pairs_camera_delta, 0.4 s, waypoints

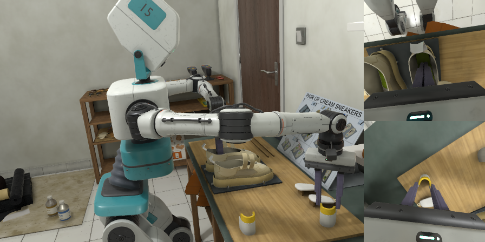R 448 248 941, 10 95 29, -85 -7 53, 43. L 172 173 1371, 11 95 28, -14 -27 95, 2. Base. Camera 635, -10 -95 -29

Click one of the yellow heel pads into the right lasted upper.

R: position x=+0 y=+0 z=+0 grip=-5 | L: position x=-5 y=-39 z=-11 rotation rx=+0.1 ry=-0.1 rz=+0.1 grip=+4 | base forward=+0 left=+0 turn_left=+0.0
